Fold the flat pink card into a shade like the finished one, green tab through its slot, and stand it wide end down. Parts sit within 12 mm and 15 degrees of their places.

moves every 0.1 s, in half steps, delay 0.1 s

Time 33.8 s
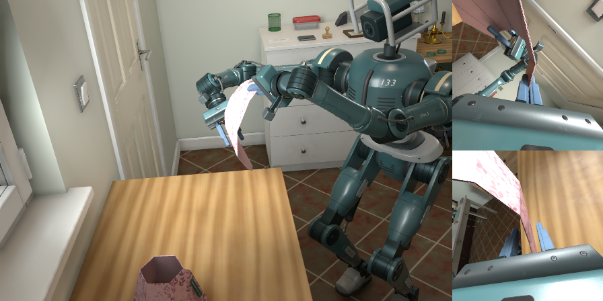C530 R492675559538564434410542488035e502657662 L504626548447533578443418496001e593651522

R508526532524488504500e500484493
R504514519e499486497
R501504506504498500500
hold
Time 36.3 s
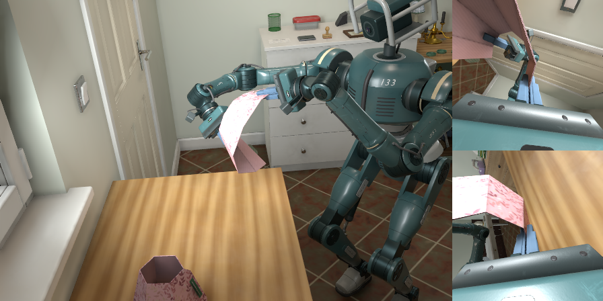C530 R490677554548556433434574514001e502659655 L511633554425528559477404516001e603674513

R498496489503512481500 L508516510487496516500
R497498493500508488500 L504510505492498509500
R501500498498502499500 L502502501497502501500
R506506506497500508500 L501494498503506492500
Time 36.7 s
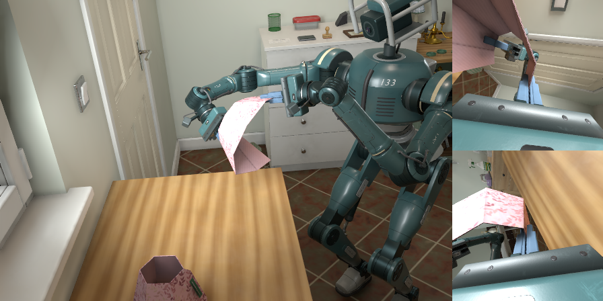C530 R489676552550551430447582522001e502660653 L513637556419524554488404525001e607679512

R510512514495498516500 L498490496507510485500
R514516516491496521500 L496488495510514478500
R516518515489496524500 L494486494510514473500
R520518517491498525500 L496486495510514473500
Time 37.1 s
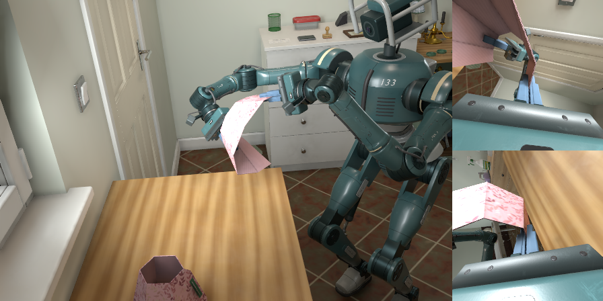C530 R491679555545553428437576517001e502661662 L512635555428532562477405522001e602671513

R520516517494496524500 L493488496509516475500
R518514516494496524500 L493490496508514477500
R514510511495498518500 L496492500505510482500
R510506507498498511535 L497494501503506488500
